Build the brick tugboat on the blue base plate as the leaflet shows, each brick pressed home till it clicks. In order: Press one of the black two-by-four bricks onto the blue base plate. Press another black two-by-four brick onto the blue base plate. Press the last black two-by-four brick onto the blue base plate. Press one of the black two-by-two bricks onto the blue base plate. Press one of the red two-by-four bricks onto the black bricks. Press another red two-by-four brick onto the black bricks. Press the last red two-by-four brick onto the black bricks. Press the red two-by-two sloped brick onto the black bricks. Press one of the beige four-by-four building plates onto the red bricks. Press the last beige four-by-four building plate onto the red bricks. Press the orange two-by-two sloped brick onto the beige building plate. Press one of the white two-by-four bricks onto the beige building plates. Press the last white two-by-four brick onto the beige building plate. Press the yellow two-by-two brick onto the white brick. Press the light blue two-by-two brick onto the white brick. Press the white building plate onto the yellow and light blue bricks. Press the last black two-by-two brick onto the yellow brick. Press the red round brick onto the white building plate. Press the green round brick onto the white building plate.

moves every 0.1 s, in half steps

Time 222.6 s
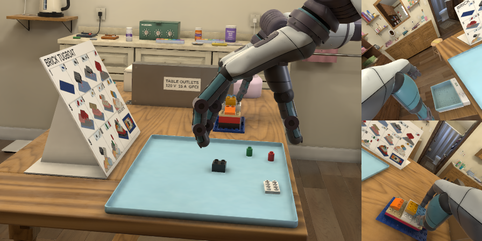C513 R545592718498600500401498514014t521535653i523583654m509556578e683537746 L529561476501600501600499508119t522514652i530370654m506370654e644533407

R501500502499500498500e500492500
R500496500t500500499i500501500
R500494500
R500476500t500497500i500503500
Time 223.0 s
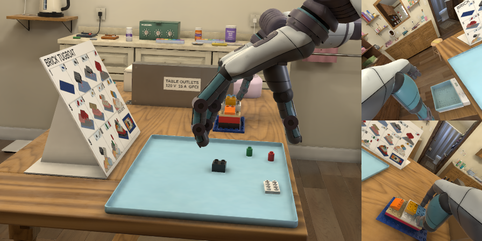C513 R545591718499600500401499514016t521534652i523585654m509556578e683536746 L529561476501600501600499508119t522514652i530370654m506370654e644534407

R500462500
R500454500t500496501m500499503
R500458500t500496501m500499508
R502474499i499500500m500498509
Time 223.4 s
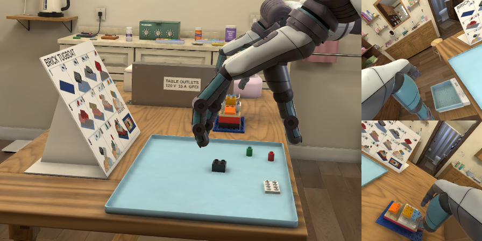C513 R545581718498600500401498514021t521530653i523588654m509554584e683535746 L529561476501600501600499508119t522514652i530370654m506370654e644534407

Rt500498500m500499509
Rm500500506
Rm500500503
Ri500501500m500500502
Rt500495501i499506501
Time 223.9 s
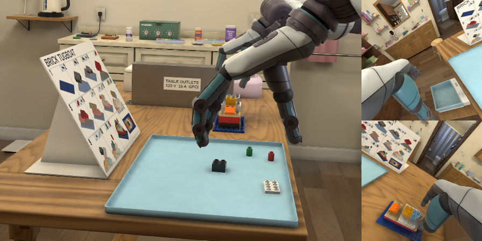C513 R545581718499600500401499514022t521529653i522588654m509554591e683535746 L529561476501600501600499508119t522514652i530370654m506370654e644534407

Rt500482502i499517502
Rt500469501i499530501m500501501
Rt501466498i501530498
Rt501475497i501522496
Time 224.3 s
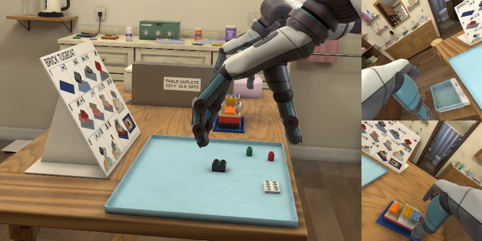C513 R545581718499600500401499514067t521499655i521619656m509554593e683535746 L529561476501600501600499508119t522514652i530370654m506370654e644534407

hold
hold
hold
R499490489500496500500t500505501i500498500
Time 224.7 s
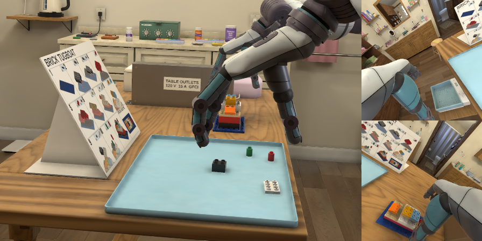C513 R545581718499600500401499514083t522486652i522626654m509554593e683535746 L529561476501600501600499508119t522514652i530370654m506370654e644534407

R500482478500490500500t500509502i500494501
R503480454500484500500t500511501i500492500e491490500
R504484434500480500500t499511500i499494499e486490498
R504486416500476500500t499510499i499494498e480492496
